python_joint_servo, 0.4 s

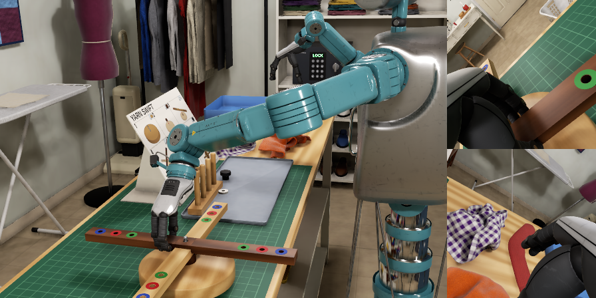R joints 57 50 -22 116 47 -107 42, 505 -335 276, 0 0 -100, 98 -20 0, 96, tips 15 -12 123, 21 106 124, 4 106 125. L joints 87 77 -101 88 54 -86 119, 411 608 84, 0 0 -100, 17 -99 0, 30, tips 15 -22 124, 21 -67 125, 5 -68 124. Torso joints 321. Base. Camera -201 1489 624, 45 -84 -30, -89 -46 -3
right.servo_j([0.993, 0.875, -0.380, 2.023, 0.826, -1.863, 0.738])
right.gripper.move(0.096)
right.move_thumb(0.015, -0.012, 0.123)
right.move_index(0.021, 0.106, 0.124)
right.move_middle(0.004, 0.106, 0.125)
left.servo_j([1.510, 1.345, -1.758, 1.541, 0.949, -1.499, 2.078])
left.gripper.move(0.030)
left.move_thumb(0.015, -0.022, 0.124)
left.move_index(0.021, -0.067, 0.125)
left.move_middle(0.005, -0.068, 0.124)
torso.move(0.321)
base.move(0.000, 0.000, 0.000)

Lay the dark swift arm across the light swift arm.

left.servo_j([1.510, 1.345, -1.758, 1.541, 0.948, -1.500, 2.079])
left.gripper.move(0.033)
left.move_thumb(0.015, -0.021, 0.124)
left.move_index(0.021, -0.068, 0.125)
left.move_middle(0.005, -0.069, 0.124)
